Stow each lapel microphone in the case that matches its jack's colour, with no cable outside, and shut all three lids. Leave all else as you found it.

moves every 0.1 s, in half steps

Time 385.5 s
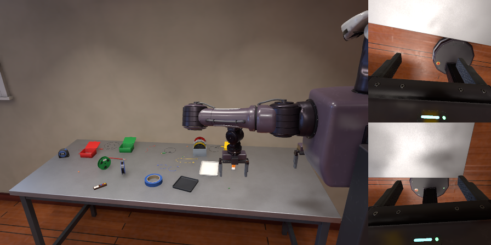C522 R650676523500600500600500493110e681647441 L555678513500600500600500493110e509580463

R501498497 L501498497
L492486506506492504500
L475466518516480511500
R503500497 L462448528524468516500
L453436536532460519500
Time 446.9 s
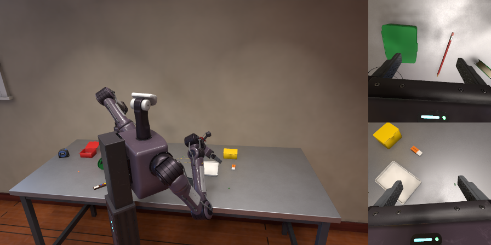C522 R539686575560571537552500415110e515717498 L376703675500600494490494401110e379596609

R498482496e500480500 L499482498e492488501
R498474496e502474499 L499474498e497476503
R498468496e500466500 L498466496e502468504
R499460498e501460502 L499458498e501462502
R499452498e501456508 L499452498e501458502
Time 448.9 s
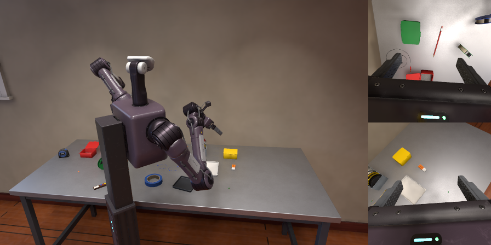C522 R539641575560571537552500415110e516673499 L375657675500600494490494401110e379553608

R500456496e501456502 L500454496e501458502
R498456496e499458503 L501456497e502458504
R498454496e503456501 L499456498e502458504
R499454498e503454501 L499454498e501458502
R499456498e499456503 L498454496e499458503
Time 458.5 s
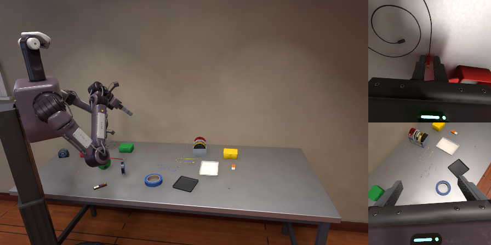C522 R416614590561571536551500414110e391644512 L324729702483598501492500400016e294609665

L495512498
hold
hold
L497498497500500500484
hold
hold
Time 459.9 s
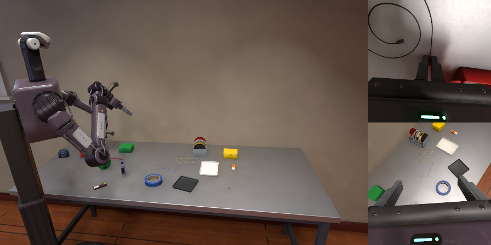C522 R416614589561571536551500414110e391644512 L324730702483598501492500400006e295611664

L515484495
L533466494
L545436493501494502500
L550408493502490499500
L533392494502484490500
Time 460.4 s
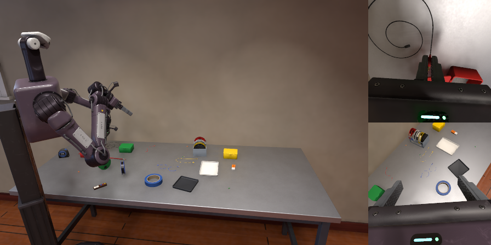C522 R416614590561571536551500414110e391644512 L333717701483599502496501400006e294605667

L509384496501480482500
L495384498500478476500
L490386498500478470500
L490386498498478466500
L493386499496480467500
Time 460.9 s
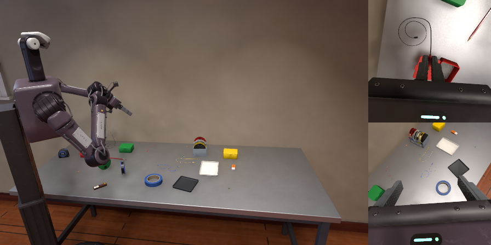C522 R415614590561571536551500414110e391644512 L333687701507600501516500401006e270587666

L495384498495480469500
L497384497493478470500
L495384498492480473500e443458464
L494384501494480476500
L494386501493480479500
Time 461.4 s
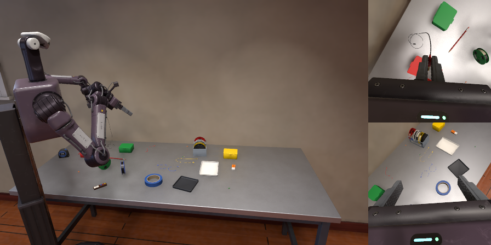C522 R416614589561571536551500414110e391644512 L332655701532595501534489406006e252572656

L493386499491480480500
L495384498491480480500
L497384499491480480500
L497384499488482479500
L496384500488482479500e488484483
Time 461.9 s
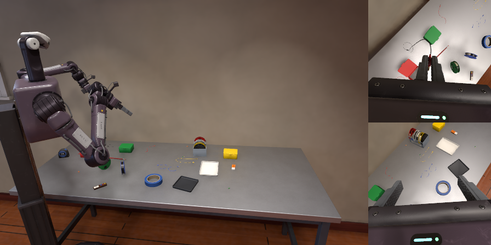C522 R416614589561571536551500414110e391644512 L331624702550587501547474416006e244568648

L496384500488482479500e489470481
L495384498487484480500e493458479
L497382499487484480500e497452479
L497382499487484480500e500456480
L497380497487484480500e498464481
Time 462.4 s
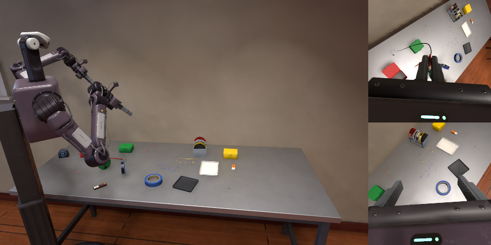C522 R416614589561571536551500414110e391644512 L330592703565576500553454429006e242557641

L490384491487484480500e497474484
L473392475486486482500e485476465
L457408451484486483500e473484449
L442434427484486489500e460494428
L430462411484486494500e456506419
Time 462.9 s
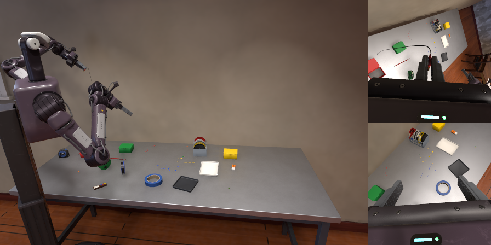C522 R416614590561571536551500414110e391644512 L321566694576565501555437444006e236552628

L425484404484488498500
L428496407485488500500
L439500422485490500500
L454500441487492501500
L477502467
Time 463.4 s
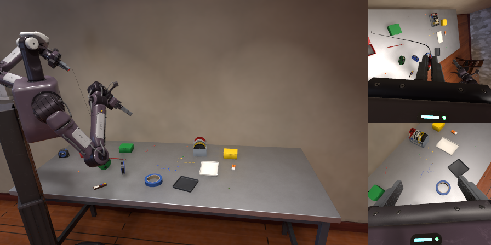C522 R416614589561571536551500414110e391644512 L304563672577564501559430460006e227557608

L494502485
hold
hold
L498498496500500500500
hold
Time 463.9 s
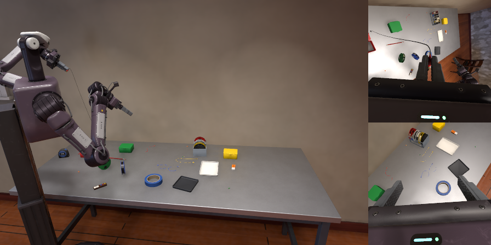C522 R416614590561571536551500414110e391644512 L303564671576565500559430461006e227557607

hold
L498498496
hold
hold
hold
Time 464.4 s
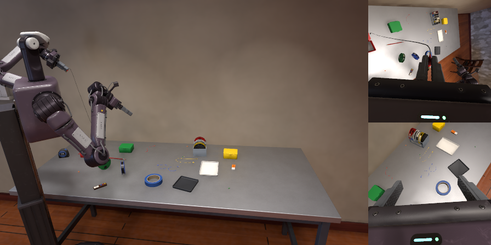C522 R416614589561571536551500414110e391644512 L303564671576565500559430461006e227557607

hold
hold
hold
hold
hold
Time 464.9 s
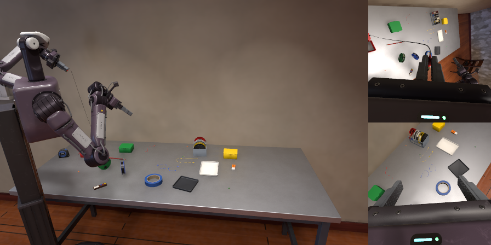C522 R416614589561571536551500414110e391644512 L303564671576565500559430461006e227557607

hold
hold
hold
hold
hold
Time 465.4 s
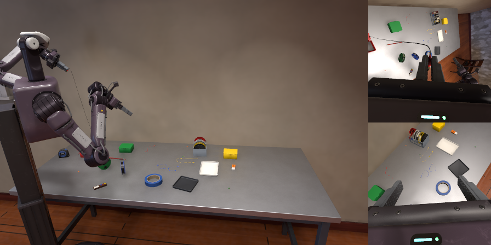C522 R416614589561571536551500414110e391644512 L303564671576565500559430461006e227557607

hold
hold
hold
hold
hold
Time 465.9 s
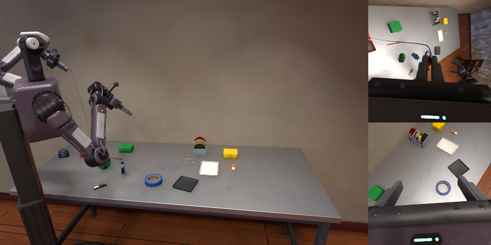C522 R416614589561571536551500414110e391644512 L303564671576565500559430461006e227557607

hold
hold
hold
hold
hold
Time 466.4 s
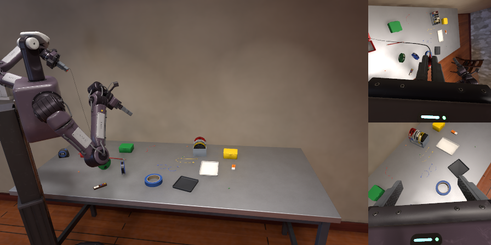C522 R416614589561571536551500414110e391644512 L303564671576565500559430461006e227557607

hold
hold
hold
hold
hold
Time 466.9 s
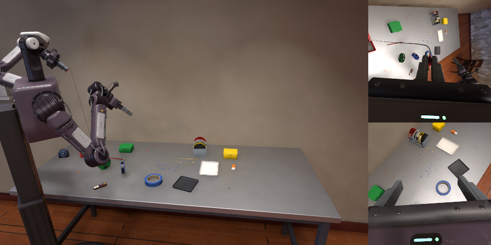C522 R416614589561571536551500414110e391644512 L303564671576565500559430461006e227557607

hold
hold
hold
hold
hold
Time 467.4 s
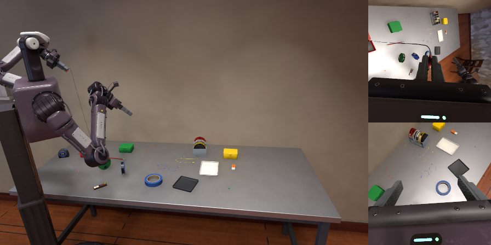C522 R416614589561571536551500414110e391644512 L303564671576565500559430461006e227557607

hold
hold
hold
hold
hold
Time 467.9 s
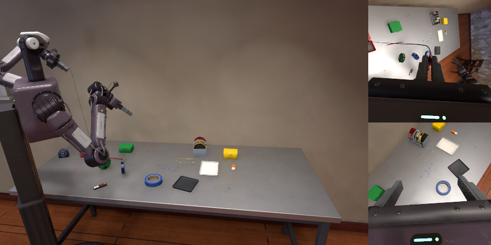C522 R416614589561571536551500414110e391644512 L303564671576565500559430461006e227557607

hold
hold
hold
hold
hold
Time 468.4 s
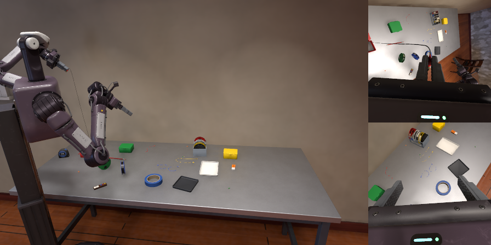C522 R416614589561571536551500414110e391644512 L303564671576565500559430461006e227557607

hold
hold
hold
hold
hold
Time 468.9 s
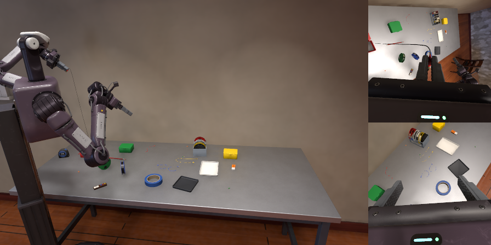C522 R416614589561571536551500414110e391644512 L303564671576565500559430461006e227557607

hold
hold
hold
hold
hold
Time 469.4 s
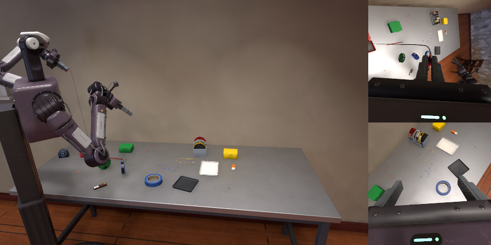C522 R416614589561571536551500414110e391644512 L303564671576565500559430461006e227557607

hold
hold
hold
hold
hold
hold
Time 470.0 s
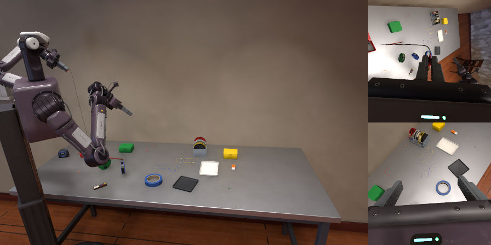C522 R416614589561571536551500414110e391644512 L303564671576565500559430461006e227557607

hold
hold
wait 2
L493520490502500505500
L485538491503500512500
L469538524502498514500
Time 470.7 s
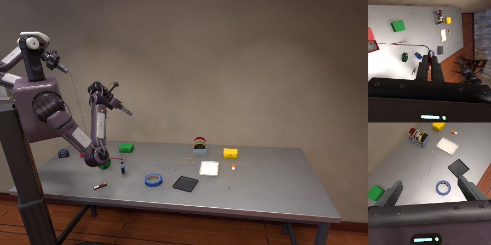C522 R416614590561571536551500414110e391644512 L301568670574568501562433460006e226557605

L458534562504502520500
L467552569521522523500
L483570556540546526500
L499556538553562525500
L511532519558574523500
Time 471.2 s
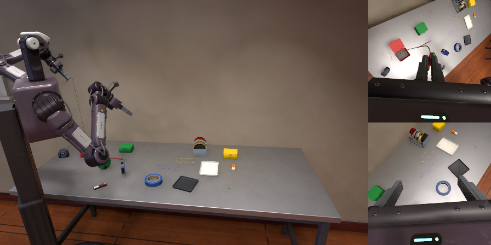C522 R416614590561571536551500414110e391644512 L295582686559581502557460428006e234542610

L512522501558582523500e523466507
L509522490554584524500e518478507
L506524484551586526500e511488506
L506528478547588527500e505494507
L512526468541582528500e499500503
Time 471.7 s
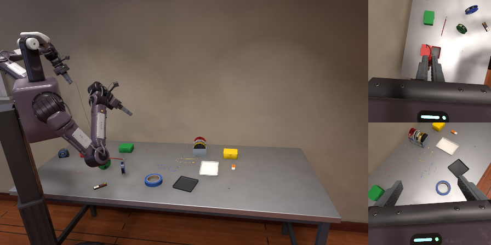C522 R416614589561571536551500414110e391644512 L298590684540591505485512402006e237537611

L523526459536576528500e498502501
L538528462532572523500e499508512
L546528471527570517500e496518530
L551528486525568513500e504512538
L546524501526568510500
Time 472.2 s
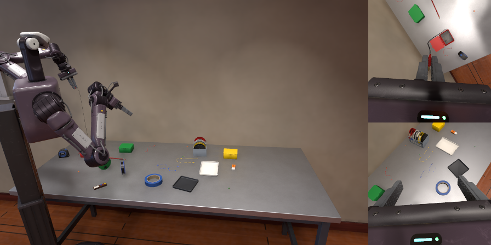C522 R416614589561571536551500414110e391644512 L308598677527596510424528441006e237539616

L526516508526572508500e502510525
L501508508527576508500e491518510
L476512506529580507500e484520488
L461522500530584509500e476530480
L455534496529586511500e476532480
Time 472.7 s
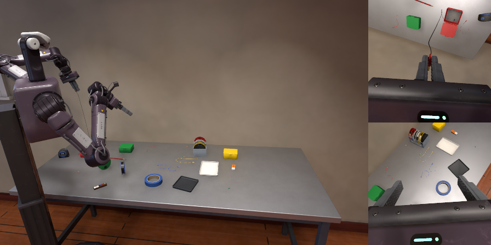C522 R416614589561571536551500414110e391644512 L308603680529594515405527515006e234544615

L454544494527586512500e479534483
L460546494523586512500e484524483
L465544496520584511500e486528493
L470538507518576507500e493522505
L478534519513566505500
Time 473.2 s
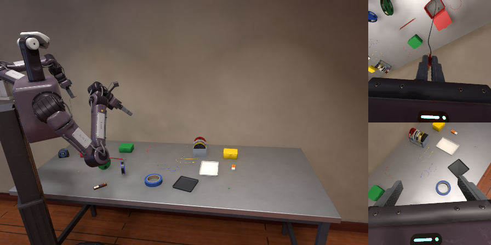C522 R416614589561571536551500414110e391644512 L297615680532594512444509582006e229552612

L486528537509546505500
L496522556504526505500
L507518571502508505500
L520514576502494504500
L536508567499484503500e537496569
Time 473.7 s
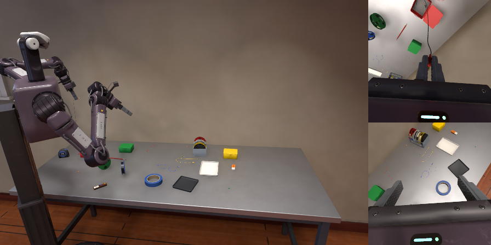C522 R416614590561571536551500414110e391644512 L298622697530595508462504592006e236550627

L548506549498482501500e537504564
L556508523501490502500
L560510502503504501500
L562516486503520503500
L564522476504530505500
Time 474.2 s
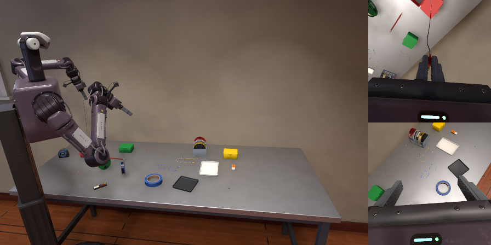C522 R416614589561571536551500414110e391644512 L313625703528596508461503592006e244552641

L562526466502514505500
L558526457498490505500
L552522440497478503500
L546520425497478503500
L534518417499498503500
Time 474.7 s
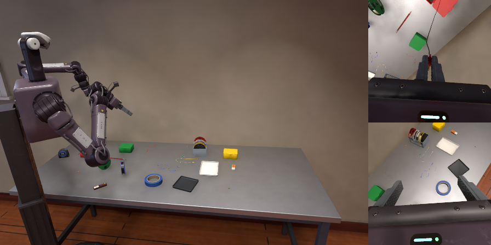C522 R416614590561571536551500414110e391644512 L329633690522597509456502590006e248556648

L522520416502524504500
L507536416501550506500
L491552414500568509500
L476564416500570509500
L468566422500562504500e494494492
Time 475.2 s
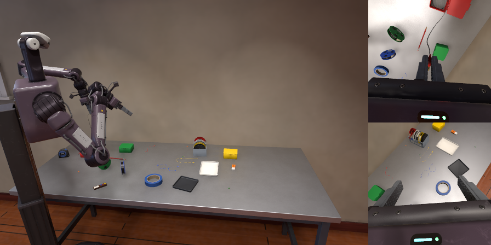C522 R416614590561571536551500414110e391644512 L329645668518598500501500600006e248555647

L477542449500538500500
L489512481500512500500
hold
L501498497
L501498497
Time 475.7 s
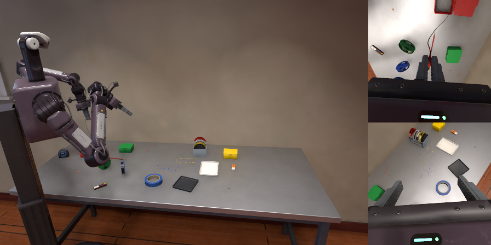C522 R416614589561571536551500414110e391644512 L326650662517598497518500598006e247555646

hold
hold
hold
hold
hold
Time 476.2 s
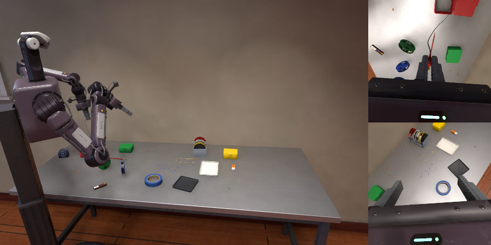C522 R416614589561571536551500414110e391644512 L326650662517598497517500598006e247554646

hold
hold
hold
hold
L457530471500516500500
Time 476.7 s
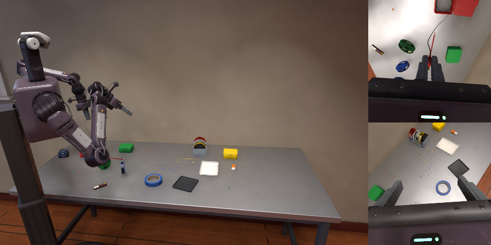C522 R416614590561571536551500414110e391644512 L326650662517598497517500598006e247555646

L415564450500532500500
L392572458502538499500
L389566481502538499500
L394562512500534500500
L407558541500526500500
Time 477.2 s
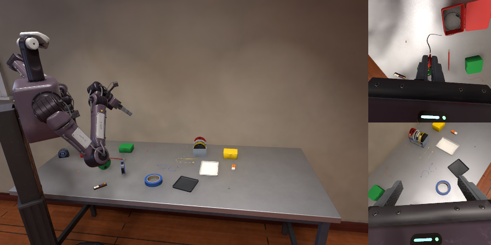C522 R415614589561571536551500414110e391644512 L300668656516598492548500588006e245544636

L446542570500516500500e508524527
L489524590
L536516591501496502500
L570518580501484502500
L589524572501462502500
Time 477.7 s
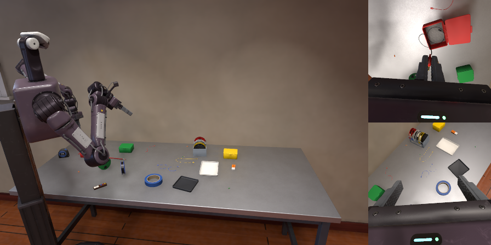C522 R416614590561571536551500414110e391644512 L301677678515598491549500587006e249555648

L593530566503442501500
L594528564502422499500
L585522559502406499500
L559516540502400499500
L531512517502400499500
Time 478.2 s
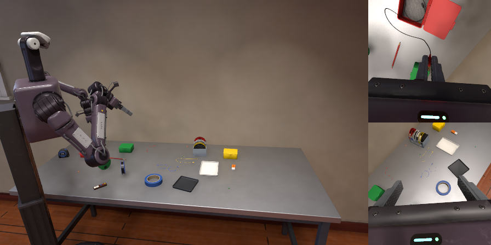C522 R416614590561571536551500414110e391644512 L323684695517599503476501597006e258574660

L505510507502400499500
L485514505502402499500
L462526504503406501500
L445540498500408500500
L427560478500410500500
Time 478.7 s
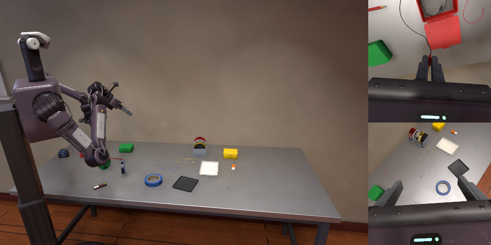C522 R416614589561571536551500414110e391644512 L317691697507599516408500540006e259576661

L420576452502412499500
L437584423502414499500
L462584410500418500500
L488578429500422500500
L506570460500436500500
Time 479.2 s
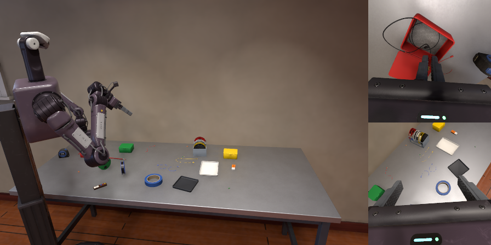C522 R416614589561571536551500414110e391644512 L304714679494598516407500463006e263585663

L507560482500494500500
L498548495501556502500
L496534500500586500500
L497522499499594498500
L499510498502596499500
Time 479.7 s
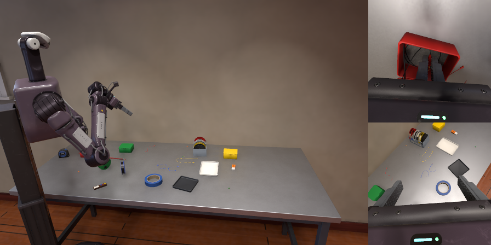C522 R416614590561571536551500414110e391644512 L305726678501599517400500506006e265592663

L501502497502596499500
L495500493500596500500
L489500494500596500500
L490500498500598500500
L497502503500590500510
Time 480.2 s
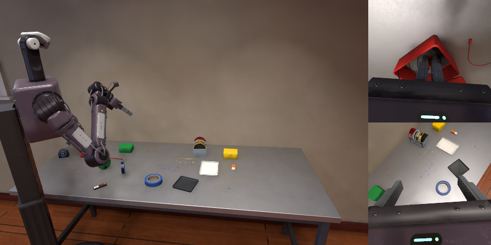C522 R416614589561571536551500414110e391644512 L303727677514598510444499583006e263589662

L499502503500556500509
hold
hold
L501494497500500500500
L499478498
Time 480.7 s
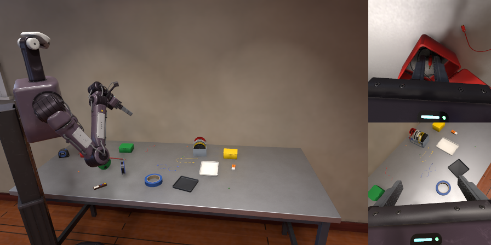C522 R416614589561571536551500414110e391644512 L303728678516598506466500594015e264589662

L499458498498502501500
L499438498498512505500
L500426500497526512540
L501422506498540514540
L500424509498550516540e483470490
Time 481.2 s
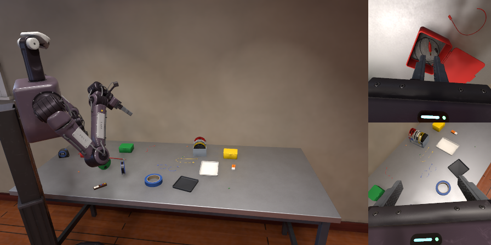C522 R416614589561571536551500414110e391644512 L303711679510599502484500599015e260578661

L499430512498550516540e485484491
L499440512500542515540
L499464507500524509540
L498488501500508504540
L499498498501502502540
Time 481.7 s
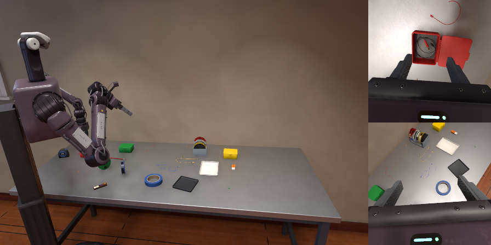C522 R416614589561571536551500414110e391644512 L303699682500600500514500599075e257574659

L501498497500500500535
hold
hold
hold
hold
